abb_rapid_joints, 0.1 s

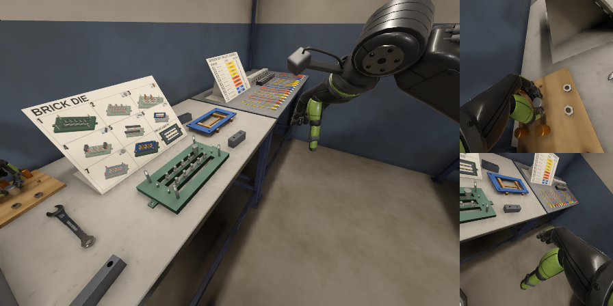R joints 111 48 -74 112 82 -98 61, 457 -181 231, 0 0 -100, 100 0 0, 96, tips 15 -12 123, 21 106 124, 4 106 125, -13 107 122, -28 104 102. L joints 88 83 -81 49 111 -67 -46, 435 682 43, 0 0 -100, -99 14 0, 18, tips 15 -29 124, 24 -61 125, 6 -62 125, -10 -41 63, -21 -39 57. Torso joints 310. Base. Camera 107 2 441, 78 0 -62, 0 -100 0
T_ROB_R: MoveAbsJ [110.9,48.4,-73.8,111.8,81.7,-97.6,61.5], vmax, fine, tool0;
T_ROB_R: g_MoveTo 96.0;
T_ROB_R: Set_thumb [14.9,-12.0,123.1];
T_ROB_R: Set_index [21.1,105.6,124.2];
T_ROB_R: Set_middle [3.9,106.3,125.3];
T_ROB_R: Set_ring [-12.6,106.7,121.6];
T_ROB_R: Set_little [-28.1,104.3,102.2];
T_ROB_L: MoveAbsJ [87.5,82.7,-81.5,49.4,111.2,-67.0,-45.7], vmax, fine, tool0;
T_ROB_L: g_MoveTo 17.5;
T_ROB_L: Set_thumb [14.9,-28.9,123.8];
T_ROB_L: Set_index [24.3,-61.1,125.4];
T_ROB_L: Set_middle [6.0,-61.8,124.8];
T_ROB_L: Set_ring [-9.5,-40.5,63.0];
T_ROB_L: Set_little [-20.8,-39.1,57.0];
Set_torso [310.4];
Set_base [0.0,0.0,0.0];

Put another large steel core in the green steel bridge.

T_ROB_L: MoveAbsJ [88.1,82.5,-81.1,49.1,110.5,-67.7,-45.4], vmax, fine, tool0;
T_ROB_L: g_MoveTo 2.8;
T_ROB_L: Set_thumb [16.0,-43.6,119.9];
T_ROB_L: Set_index [22.2,-53.0,123.4];
T_ROB_L: Set_middle [6.0,-55.8,122.8];
T_ROB_L: Set_ring [-9.5,-40.6,60.8];
T_ROB_L: Set_little [-20.3,-40.1,54.9];
